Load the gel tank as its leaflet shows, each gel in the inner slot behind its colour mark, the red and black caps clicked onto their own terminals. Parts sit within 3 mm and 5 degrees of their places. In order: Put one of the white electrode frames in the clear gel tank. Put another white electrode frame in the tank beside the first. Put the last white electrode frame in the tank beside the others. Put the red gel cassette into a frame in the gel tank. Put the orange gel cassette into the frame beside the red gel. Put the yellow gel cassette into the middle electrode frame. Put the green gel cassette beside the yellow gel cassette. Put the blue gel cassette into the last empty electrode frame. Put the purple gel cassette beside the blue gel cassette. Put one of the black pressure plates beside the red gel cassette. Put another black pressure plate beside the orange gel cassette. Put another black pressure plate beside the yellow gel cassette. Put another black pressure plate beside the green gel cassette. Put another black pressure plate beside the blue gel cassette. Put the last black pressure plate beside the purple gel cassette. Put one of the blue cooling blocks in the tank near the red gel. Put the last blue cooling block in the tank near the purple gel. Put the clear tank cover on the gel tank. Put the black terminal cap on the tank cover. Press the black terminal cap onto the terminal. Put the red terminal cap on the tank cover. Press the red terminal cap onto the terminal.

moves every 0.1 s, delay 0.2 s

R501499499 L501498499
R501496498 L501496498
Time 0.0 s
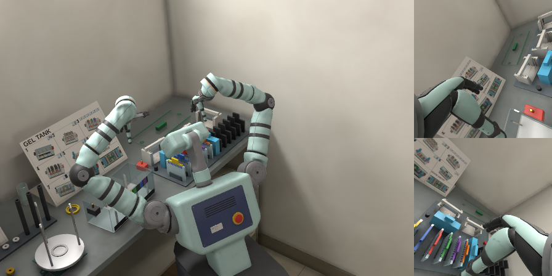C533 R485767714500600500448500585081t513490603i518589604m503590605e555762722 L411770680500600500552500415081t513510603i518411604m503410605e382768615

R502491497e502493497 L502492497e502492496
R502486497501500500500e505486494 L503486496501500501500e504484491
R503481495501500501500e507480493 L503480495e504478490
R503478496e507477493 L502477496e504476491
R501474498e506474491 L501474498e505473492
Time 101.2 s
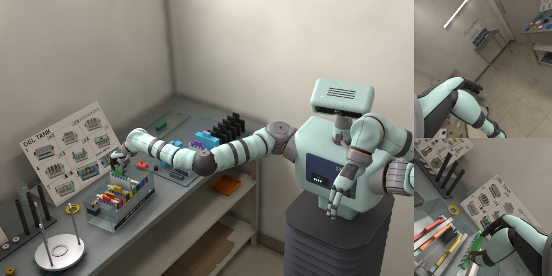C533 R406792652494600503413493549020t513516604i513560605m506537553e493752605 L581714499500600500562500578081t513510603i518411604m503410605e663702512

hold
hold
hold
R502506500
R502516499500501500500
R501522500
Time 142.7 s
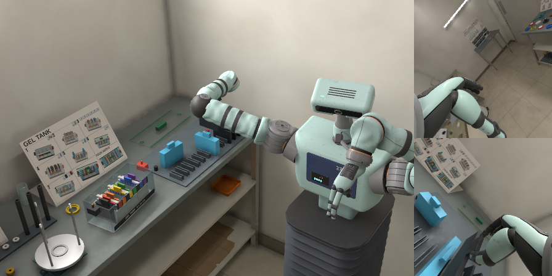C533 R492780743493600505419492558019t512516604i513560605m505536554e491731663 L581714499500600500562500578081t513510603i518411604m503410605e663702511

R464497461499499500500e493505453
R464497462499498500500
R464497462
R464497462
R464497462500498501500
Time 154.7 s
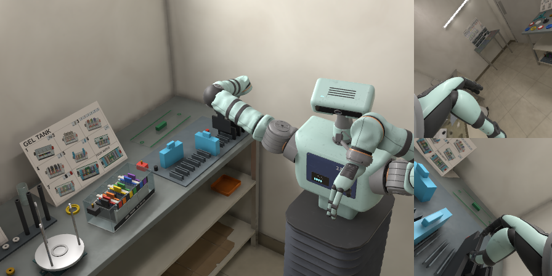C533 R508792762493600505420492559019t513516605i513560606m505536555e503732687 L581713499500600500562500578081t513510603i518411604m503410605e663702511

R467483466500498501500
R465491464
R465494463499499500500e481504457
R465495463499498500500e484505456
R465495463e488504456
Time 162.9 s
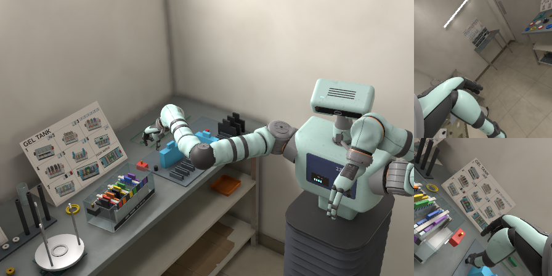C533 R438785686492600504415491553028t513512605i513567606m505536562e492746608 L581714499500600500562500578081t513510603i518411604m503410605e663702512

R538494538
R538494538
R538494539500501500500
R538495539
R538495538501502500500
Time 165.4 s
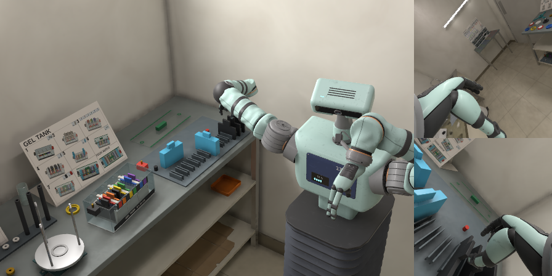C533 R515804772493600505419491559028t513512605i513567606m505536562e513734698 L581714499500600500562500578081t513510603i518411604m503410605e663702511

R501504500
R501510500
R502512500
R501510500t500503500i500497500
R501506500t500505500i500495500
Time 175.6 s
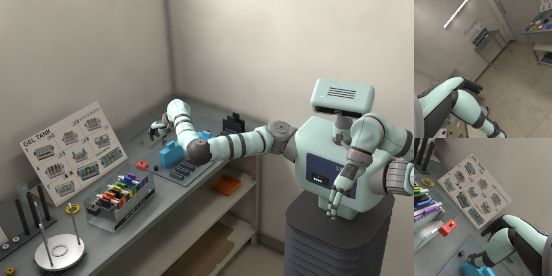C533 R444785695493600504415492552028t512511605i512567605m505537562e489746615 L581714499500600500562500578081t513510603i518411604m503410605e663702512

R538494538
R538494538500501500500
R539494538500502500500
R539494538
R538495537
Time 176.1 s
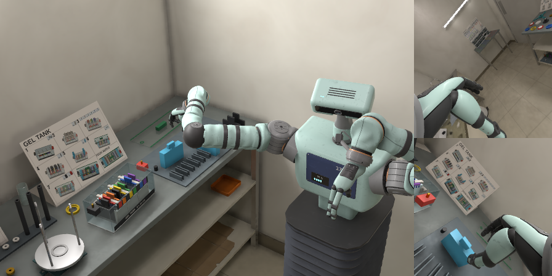C533 R462783715493600504416492553028t512511605i512567605m505537562e485740634 L581714499500600500562500578081t513510603i518411604m503410605e663702512

R538494537501501500500
R539494538501502500500
R539494538
R539494537500501500500
R538495537
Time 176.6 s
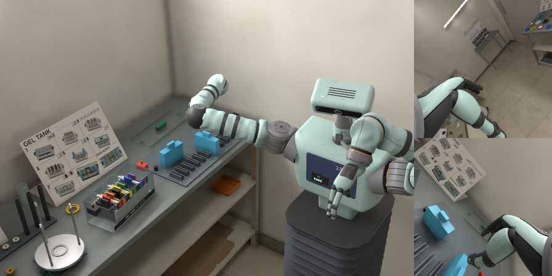C533 R484780739493600504417492555028t512511605i512567605m505537562e488735658 L581714499500600500562500578081t513510603i518411604m503410605e663702511

R538495537501502500500
R539494538
R538494538
R538498537501501500500
R537506535501502500500
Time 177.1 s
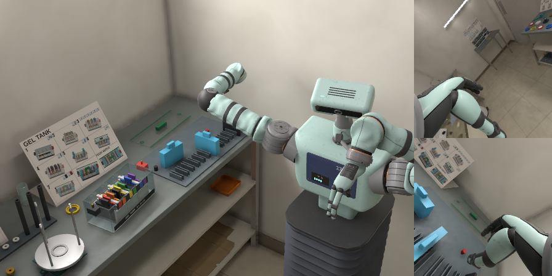C533 R502779759493600504418492557028t512511605i512567605m505537562e500732683 L581713499500600500562500578081t513510603i518411604m503410605e663702511

R532517531
R521533520
R511542510
R503540503
R500534500
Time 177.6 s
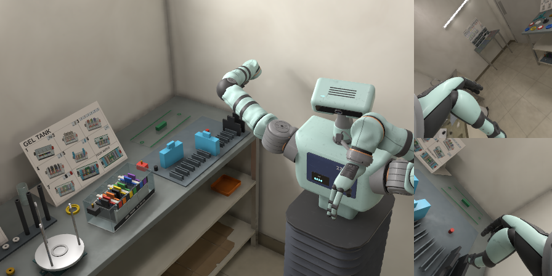C533 R520784779493600505419492558028t512511605i512567605m505537562e517732700 L581713499500600500562500578081t513510603i518411604m503410605e663702511

R500524499
R501514499
R501506499
hold
R501498500
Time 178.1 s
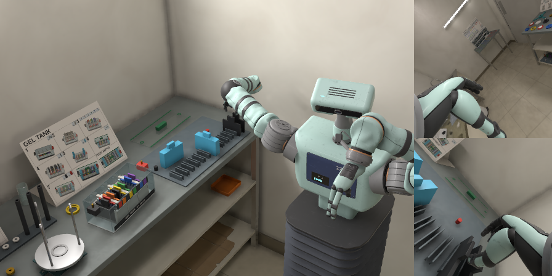C533 R521804780493600505419491559028t512511605i512567605m505537562e521736704 L581714499500600500562500578081t513510603i518411604m503410605e663702511

hold
R501500500
R501506500
R501510500
R501510499
R501509499t500504500i500496500
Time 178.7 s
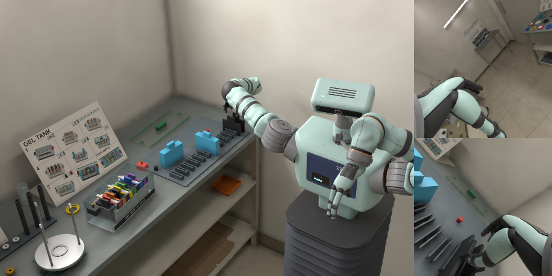C533 R521806780493600505419491559028t512511605i512567605m505537562e521737704 L581714499500600500562500578081t513510603i518411604m503410605e663702511

R501506500t500505500i500495500
R502502500t500505500i500495500
Rt500505500i500495500
Rt500505500i500494500
Rt501502500i501498500
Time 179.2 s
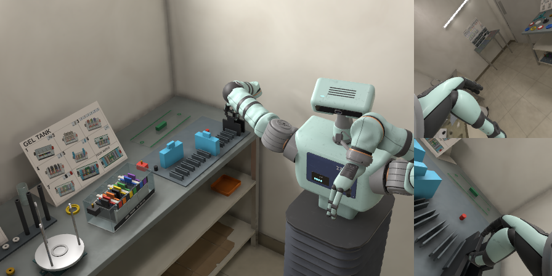C533 R521811780493600505419492559022t512515605i512563605m505537562e522739705 L581713499500600500562500578081t513510603i518411604m503410605e663702511

Rt501505499i501494499m500500499
Rt501510498i502490498m500500497
Rt500511497i501489497
R500499499t500512497i501488497m500500497
Rm500500497
Rt501512498
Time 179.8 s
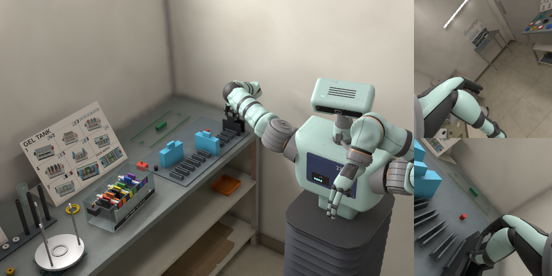C533 R521811780493600505419492559019t513517605i513561605m505537560e522739705 L581713499500600500562500578081t513510603i518411604m503410605e663702511

R501498500m500500497
hold
hold
R501489500500500501500m500500498
R501477499
R499465497
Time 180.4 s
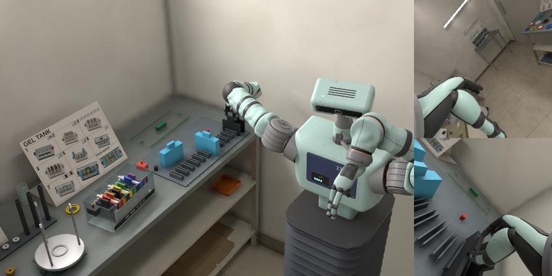C533 R521811780493600505419492559019t512517604i512561605m505537555e522739705 L581713499500600500562500578081t513510603i518411604m503410605e663702511

R496454494m500501499
R488455486
R478462476
R470473469499499500500
R466485465
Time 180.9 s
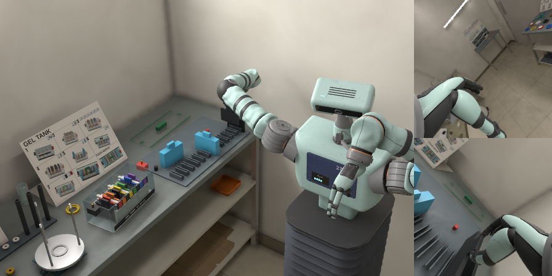C533 R519794778493600505420491559019t513517604i512561605m505537553e515733699 L581713499500600500562500578081t513510603i518411604m503410605e663702511

R464491463500498500500
R464493463e469503461
R464494463
R465495463499499501500
R465495463499498501500
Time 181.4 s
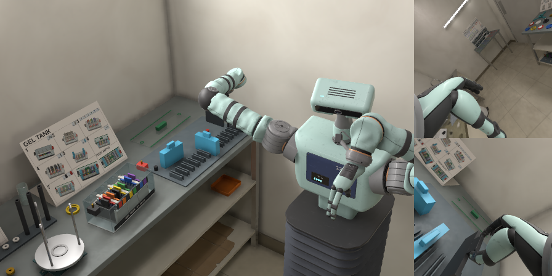C533 R500784757493600506418491557020t513517604i512561605m505538553e497731678 L581714499500600500562500578081t513510603i518411604m503410605e663702511

R464494463499498500500
R464494463
R465494463500499500500
R465494463500498500500
R464494464
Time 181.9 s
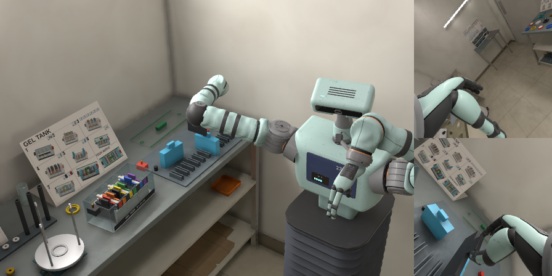C533 R482782738493600505417491555019t513517604i512561605m505538553e487733653 L581714499500600500562500578081t513510603i518411604m503410605e663702511

R464494464499499501500
R465493464499499501500
R465493463500498500500
R465494463500498500500
R465494463
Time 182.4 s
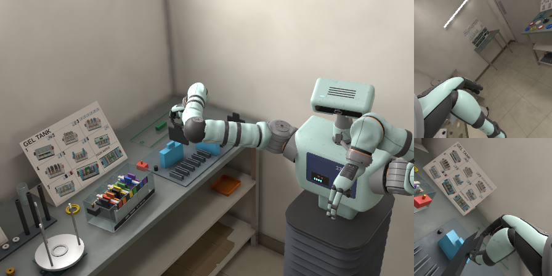C533 R460779714492600505416491554019t513517604i512561605m505538553e487736630 L581714499500600500562500578081t513510603i518411604m503410605e663701512

R465494464500499501500
R465494464500498501500
R465493464
R464493463499499500500
R464494463
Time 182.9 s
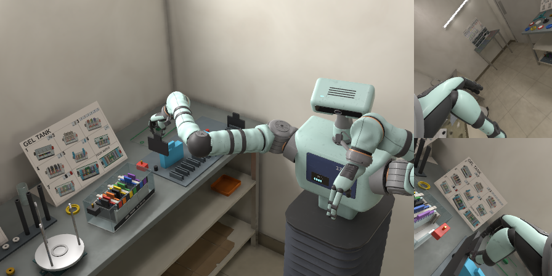C533 R440777692492600505415491551019t513517604i512561605m505538553e491739613 L581714499500600500562500578081t513510603i518411604m503410605e663701512

R465494464500498501500
R465494464
R467495466
R470498469500499501500
R478506477
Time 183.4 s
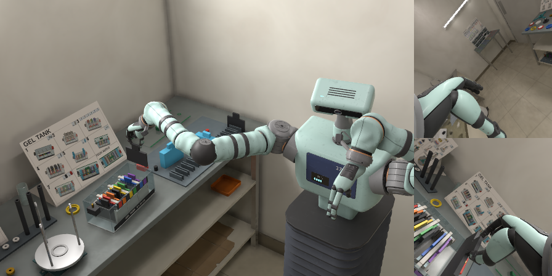C533 R420774670493600504414491550019t513517604i512561605m505538553e493742606 L581714499500600500562500578081t513510603i518411604m503410605e663701512

R488515487
R496517495
R500513499
R502506500
hold
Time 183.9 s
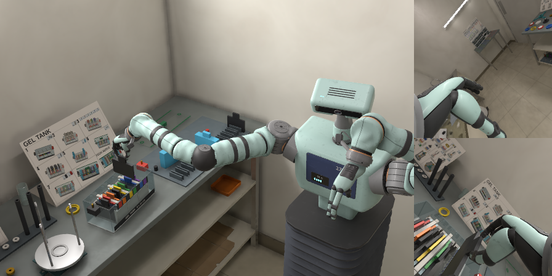C533 R410780659492600504413491549019t513517604i512561605m505538553e493748606 L581714499500600500562500578081t513510603i518411604m503410605e663701512

R502498501500499500500
hold
hold
hold
hold
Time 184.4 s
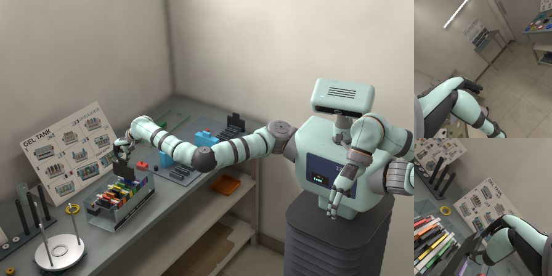C533 R410782659492600504413491548019t513517604i512561605m505538553e493749605 L581714499500600500562500578081t513510603i518411604m503410605e663701512

hold
hold
hold
R502499501499500498500
R502501501498500497500
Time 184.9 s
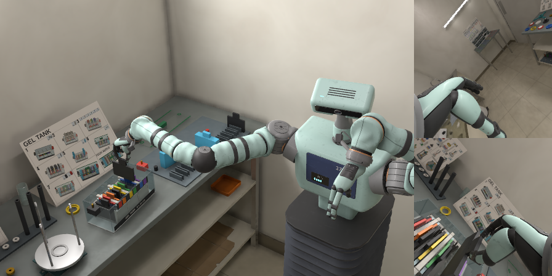C533 R410782659492600504413491548019t513517604i512561605m505538553e493749605 L581714499500600500562500578081t513510603i518411604m503410605e663701512

R502505501497500498500
R502511501498500498500
R502516501
R501517500
R501514500
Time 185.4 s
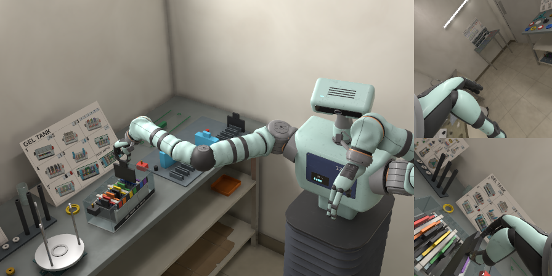C533 R410786659496600501413496548019t513517604i512561605m505538553e492749607 L581714499500600500562500578081t513510603i518411604m503410605e663701512

R502509500
R502506500
R502505501
R502502501
hold
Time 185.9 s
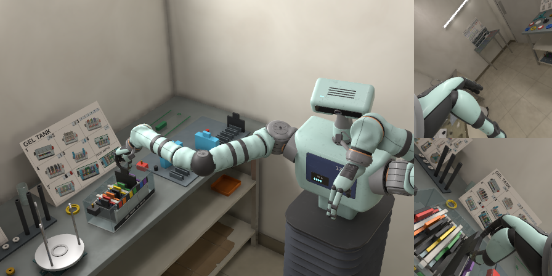C533 R410793659497600501413496548019t513517604i512561605m505538553e492754607 L581714499500600500562500578081t513510603i518411604m503410605e663701512

R501498500
hold
R502499500
R502507500
R501515500
R501521500
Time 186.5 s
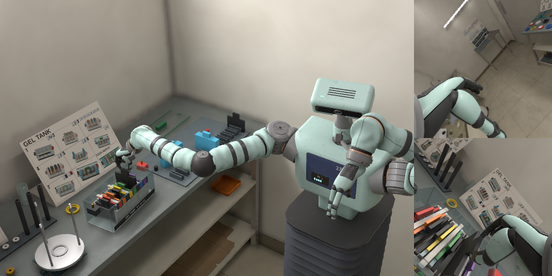C533 R410795659497600501413496548019t513517604i512561605m505538553e492755607 L581714499500600500562500578081t513510603i518411604m503410605e663701512

R502523500
R502519501
R501513501t500509499i501491499
R501507500t500503500i500497500
Rt500499500i500501500
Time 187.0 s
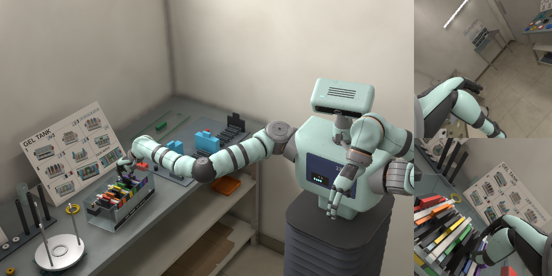C533 R410806659497600501413496548019t513517604i512561605m505538553e493762607 L581714499500600500562500578081t513510603i518411604m503410605e663701512

R502499500t500499500i500501500
Rt500498500i500502500
Rt500498500i500502500
Rt500496500i500504500
Rm500500501
Rm500499504
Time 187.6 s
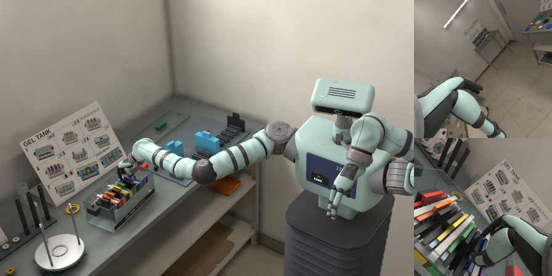C533 R410809659497600501413496548024t512514605i512564605m505538553e493764608 L581714499500600500562500578081t513510603i518411604m503410605e663701512

Rm500499506
Rm500499506
R501494500m500500505
R501480500
R502465500499500500500i501500500m500500502
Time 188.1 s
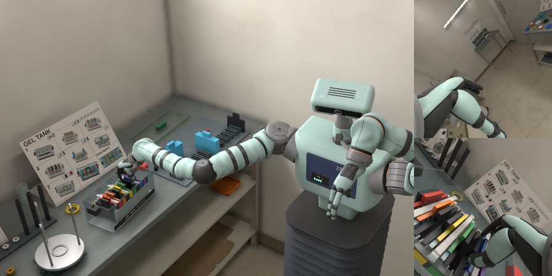C533 R410809659497600501413496548027t512512605i512567605m505536559e493764608 L581714499500600500562500578081t513510603i518411604m503410605e663701512

R502453500
R502446501m500500501e499466500
R502444501e499465502
R501444501e501468504
R503446502e501470506
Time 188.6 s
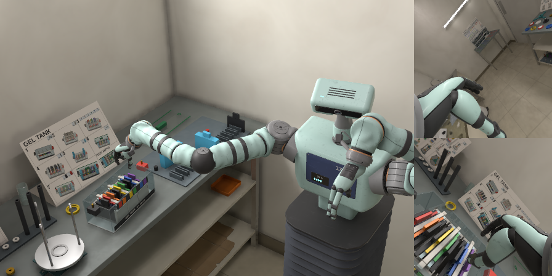C533 R410790659497600500412497548027t512511605i513567605m505536562e492751607 L581714499500600500562500578081t513510603i518411604m503410605e663701512

R508453507e502472506
R521476521501500500500
R533498533502501500500
R538508537502501499500
R539510538502501499500
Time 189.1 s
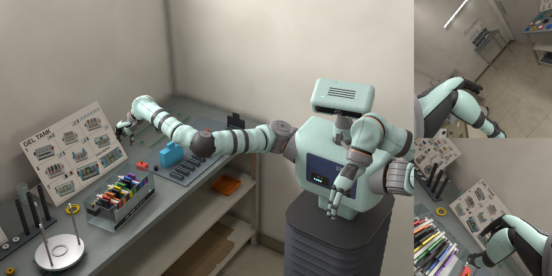C533 R416766666497600501413496549028t512511605i513567605m505536562e493736609 L581714499500600500562500578081t513510603i518411604m503410605e663702512

R538510538502501499500
R538509538502501499500
R539509538501502499500
R539509537501502499500
R538509538502501499500
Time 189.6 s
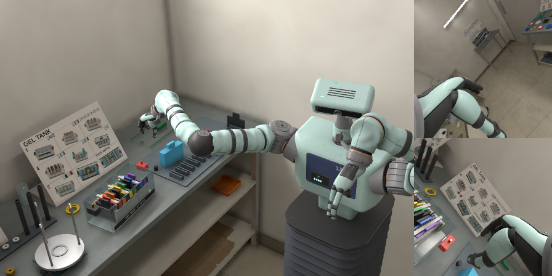C533 R436772688497600505414495550028t512511605i513567605m505536562e492737612 L581714499500600500562500578081t513510603i518411604m503410605e663702512

R538509538502501499500
R538508537502501499500
R538508537502501499500
R538509538502502499500
R538509538
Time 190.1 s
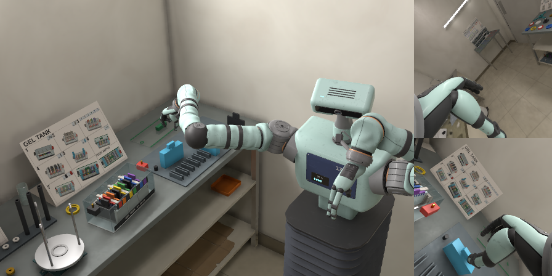C533 R456778710498600508414495552028t512511605i513567605m505536562e488736624 L581714499500600500562500578081t513510603i518411604m503410605e663702512

R539509537502501499500
R539509537502501499500
R538508537502502499500
R538508537
R538508537502501500500
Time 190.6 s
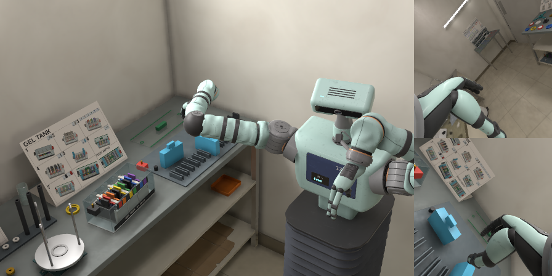C533 R474783730500599511415494553028t512511605i513567605m505536562e486736644 L581714499500600500562500578081t513510603i518411604m503410605e663702511

R538509537502501500500
R538509537502501499500
R539508537502501499500
R538508537502502499500
R538508537
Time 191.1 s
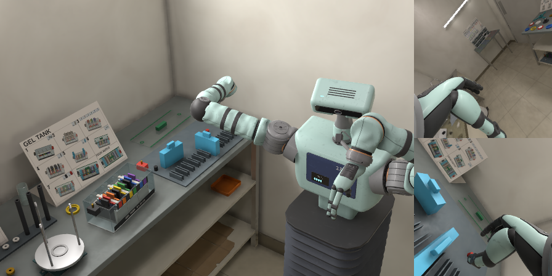C533 R496790754501599514417493555028t512511605i513567605m505536562e491735669 L581713499500600500562500578081t513510603i518411604m503410605e663702511

R538509537502501500500
R538509537502501500500
R538508537502502499500
R537509535502502499500
R530512529502501500500
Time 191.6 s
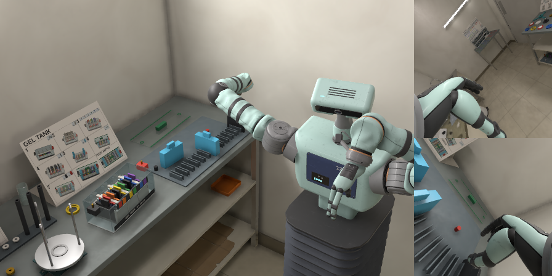C533 R516796776502599516418493557028t512511605i513567605m505536562e508732692 L581714499500600500562500578081t513510603i518411604m503410605e663702511

R522513521
R511513510
R503511502
R500506499
hold
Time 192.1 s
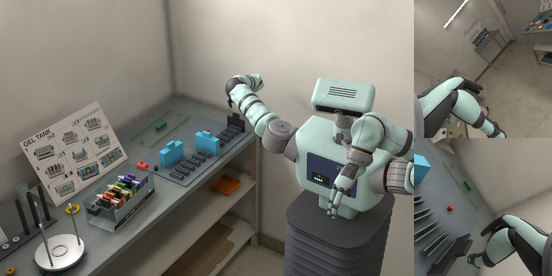C533 R527803788503598518419492557028t512511605i513567605m505536562e525734706 L581713499500600500562500578081t513510603i518411604m503410605e663702511

hold
hold
R501504500
R501510500501500500500
R501511500
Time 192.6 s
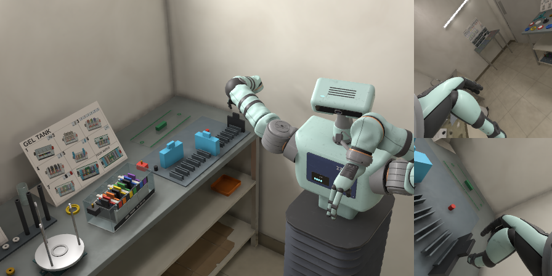C533 R527805788503598518419492557028t512511605i513567605m505536562e525735706 L581713499500600500562500578081t513510603i518411604m503410605e663702511

R500509499t501503500i500497500
R500506499t501505500i500495500
R501503499t500505500
Rt500505500i500495500
Rt500505500i500495500
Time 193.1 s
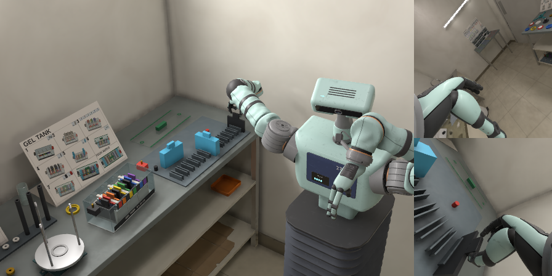C533 R527811788503598519419491557023t513514605i513563605m505536562e526737707 L581713499500600500562500578081t513510603i518411604m503410605e663702511

Rt500502499i500497499
Rt500506499i500493499m500500498
Rt501510498i501489498m500500497
Rt501511498
Rt501512498i501489498m500500497
Rt501512498m500500497
hold
Rm500500497
hold
